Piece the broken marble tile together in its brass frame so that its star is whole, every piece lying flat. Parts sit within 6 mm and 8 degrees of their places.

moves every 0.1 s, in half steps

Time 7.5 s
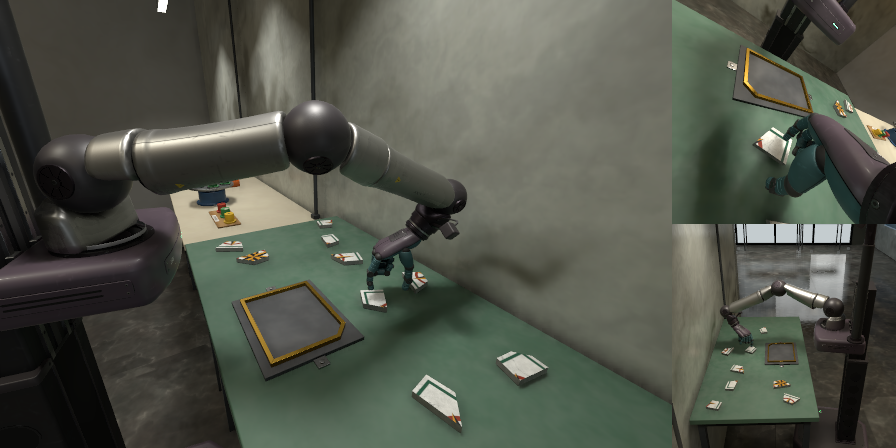C521 R531595404498600500400498497043t515507625i515586626m506544575r490540566l479539560e493509362

hold
hold
R488482498
R473470496
R453476495
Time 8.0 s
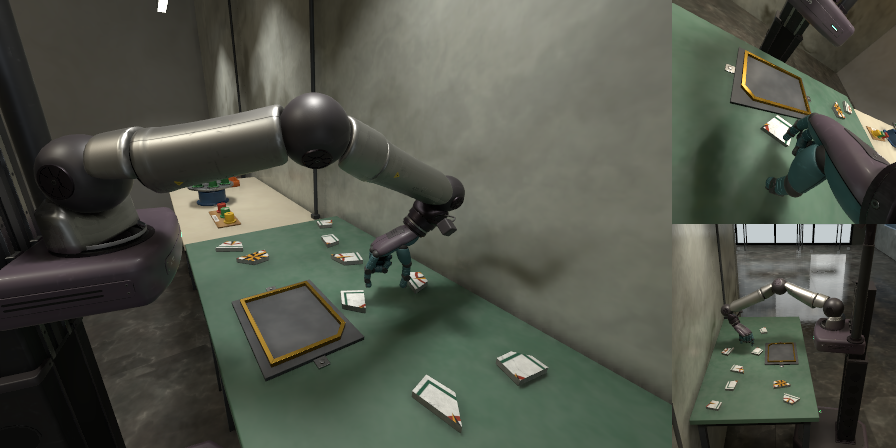C521 R529592404498600500400498497043t515507625i515586626m506544575r490540566l479539560e493507361

R438496491500502500500e489468455
R440514492
R454520492
R473514498
R488508498
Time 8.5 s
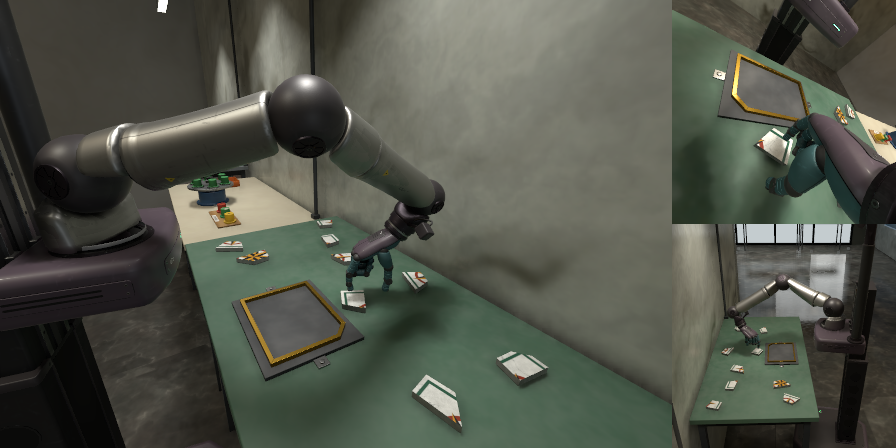C521 R519595402498600500400498498043t515507625i515586626m506544575r490540566l479539560e491502354

hold
hold
hold
R482490499
R465484497
R453490497
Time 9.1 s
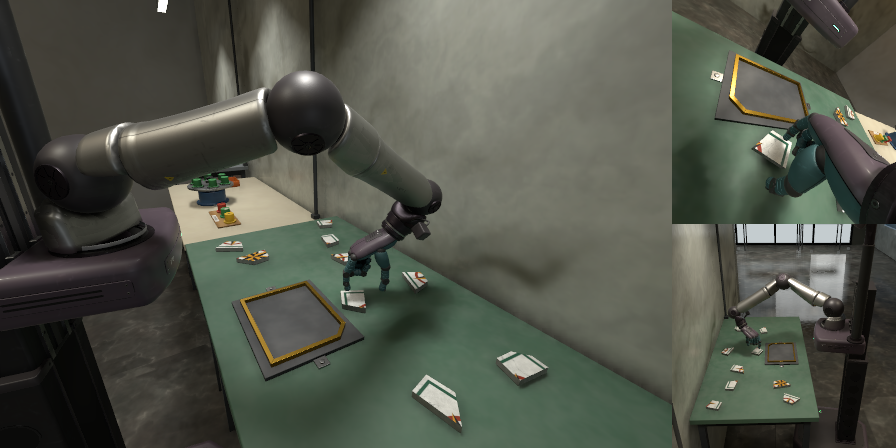C521 R517594402498600500400498498043t515507625i515586626m506544575r490540566l479539560e491501352

R453504495
R467510497
R484506498
hold
hold
R498500498
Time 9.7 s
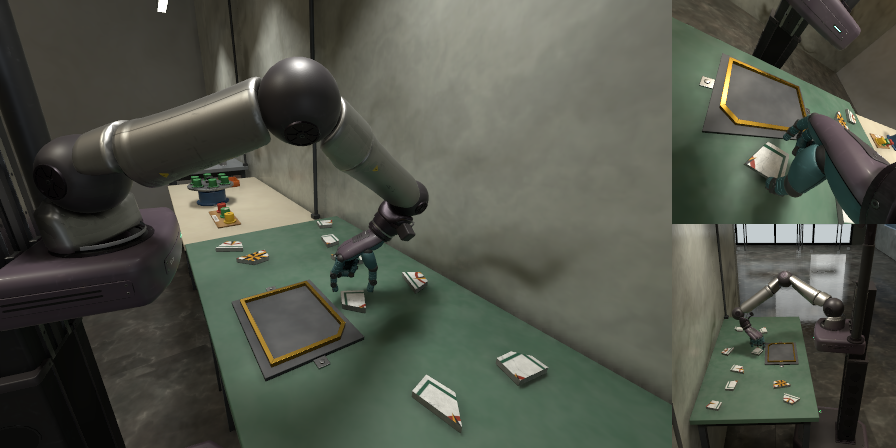C521 R511595402498600500400498498043t515507625i515586626m506544575r490540566l479539560e490498350

R498504498
R498510500
R498512500
R498514500
R498512498
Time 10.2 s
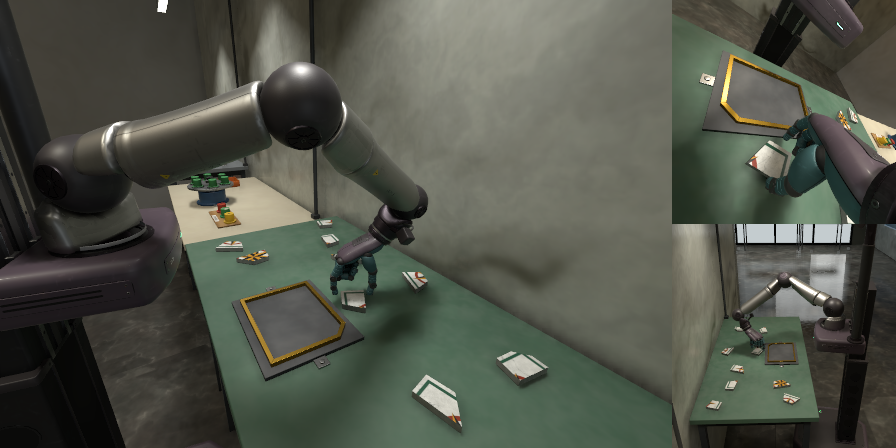C521 R510597402498600500400498498043t515507625i515586626m506544575r490540566l479539560e490499350

R498514498
R498512500
R498514500
R500512500
R500514498
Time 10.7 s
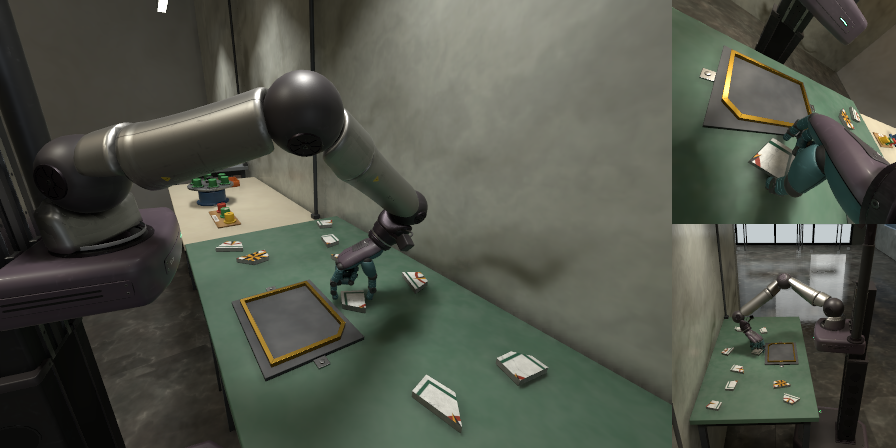C521 R511600402498600500400498498043t515507625i515586626m506544575r490540566l479539560e491502351

R498512498
R498514498
R498512500
R498512500
R498510500
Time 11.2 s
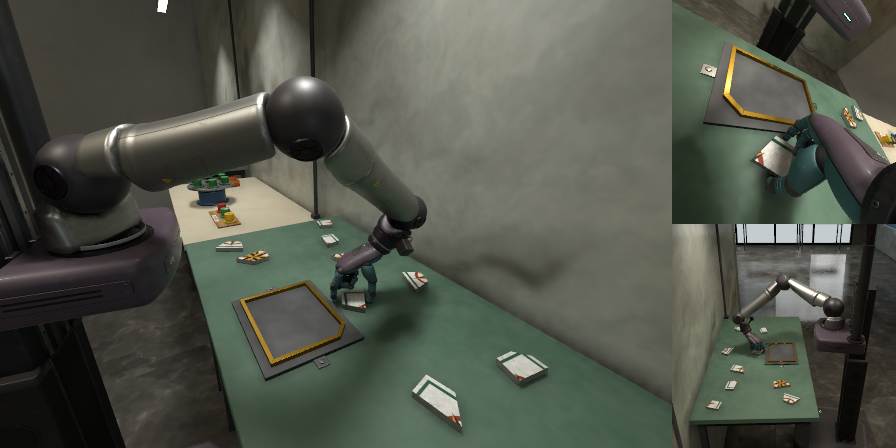C521 R511603402498600500400498498043t516507625i515586626m506544575r490540566l479539560e491503351

R498498498
Rt499500500
hold
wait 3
R498496500
R498492500t500504500i500496500
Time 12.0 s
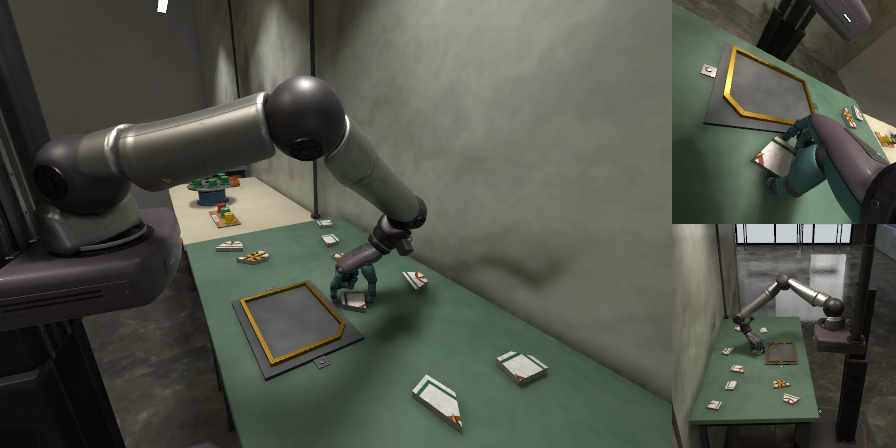C521 R511603402498600500400498498043t515507625i515586626m506544575r490540566l479539560e491503351

R498490500
Rt501500500i500499500
Rt500506500i500494500m500500498r500500499l500500499
Rt500501500i500499500m500500499
Rt500504500i500495500
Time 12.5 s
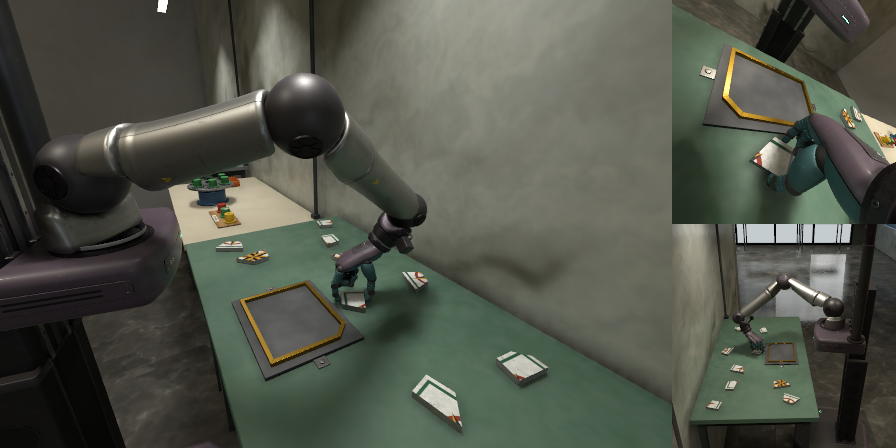C521 R510601402498600500400498498035t515512625i515580626m506544574r490540566l478539559e491502351

Rt501513498i501487498m500500498r500501498l501500498
Rt501521497i502479496m500500497r500500497l501500497
Rt501521496i502479496m500500497r500500497
R498494498t501523496i502478495m500500497r500500497l501500498
R498488498m500500497r500500497l501501498
R490476497500498500500m500500497r500500497l500501498
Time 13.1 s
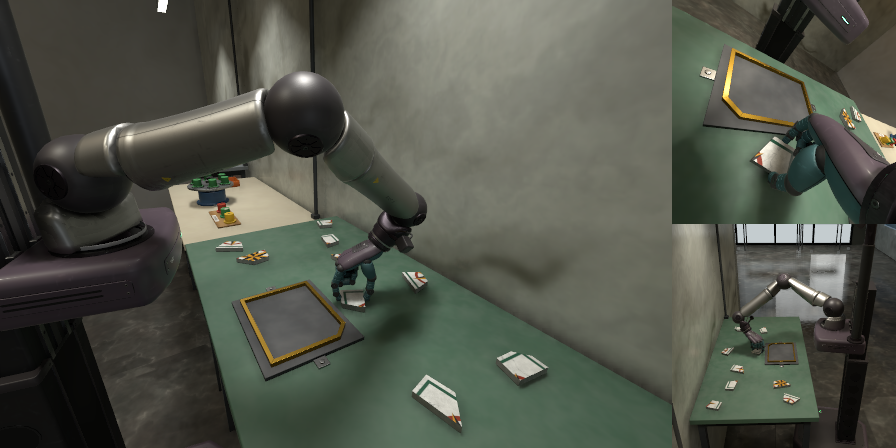C521 R510601402498600500400498498031t515515624i515577625m506544568r490540561l479540555e491502351

R475464496500494500500m500500497r500500497l500500498
R449458493500486498500m500500497r500501497l500500498
R415458488500478500500
R391464484500472500500t502523496m500500497l500501498
R376472482500468500500m500501498r500501499
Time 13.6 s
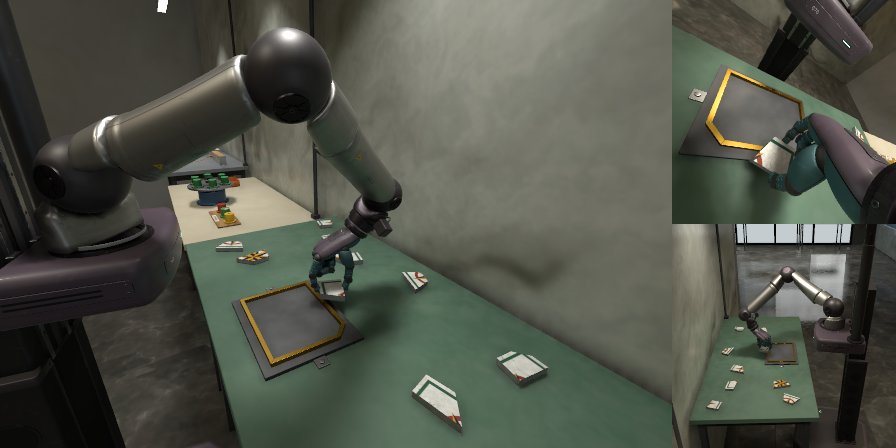C521 R495593400499600500401499484031t515515624i515577625m506544564r490541557l479541552e487492348

R372484480500466500500
R370492480500466500500e480462491
R370500482500466502500r499501499l500501499
R374508482500468502500
R391514484500472502500
